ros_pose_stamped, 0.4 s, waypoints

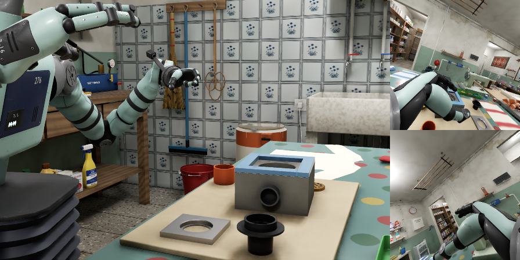R 423 -399 353, 47 88 -3, 81 -42 42, 81, tips 13 -10 103, 18 89 104, 3 90 105. L 439 235 261, -3 -95 -32, -98 10 -19, 30, tips 13 -10 105, 13 -67 105, 5 -37 63. Camera 581 -894 326, -10 98 -16, 100 10 -1
right_pose: {position: {x: 0.4229, y: -0.3985, z: 0.3527}, orientation: {x: -0.523, y: -0.493, z: -0.659, w: 0.221}}
right_gripper: {position: 0.0806}
right_thumb: {thumb_x: 0.0126, thumb_y: -0.0103, thumb_z: 0.1033}
right_index: {index_x: 0.0178, index_y: 0.0890, index_z: 0.1043}
right_middle: {middle_x: 0.0034, middle_y: 0.0896, middle_z: 0.1053}
left_pose: {position: {x: 0.4389, y: 0.2349, z: 0.2609}, orientation: {x: 0.502, y: -0.639, z: 0.445, w: 0.376}}
left_gripper: {position: 0.0296}
left_thumb: {thumb_x: 0.0128, thumb_y: -0.0096, thumb_z: 0.1046}
left_index: {index_x: 0.0131, index_y: -0.0668, index_z: 0.1053}
left_middle: {middle_x: 0.0050, middle_y: -0.0367, middle_z: 0.0626}

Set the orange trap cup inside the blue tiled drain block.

right_pose: {position: {x: 0.4227, y: -0.3986, z: 0.3528}, orientation: {x: -0.523, y: -0.493, z: -0.659, w: 0.221}}
left_pose: {position: {x: 0.4561, y: 0.2318, z: 0.2331}, orientation: {x: 0.464, y: -0.744, z: 0.382, w: 0.292}}
left_gripper: {position: 0.0089}
left_thumb: {thumb_x: 0.0128, thumb_y: -0.0255, thumb_z: 0.1046}
left_index: {index_x: 0.0132, index_y: -0.0549, index_z: 0.1054}
left_middle: {middle_x: 0.0048, middle_y: -0.0362, middle_z: 0.0633}
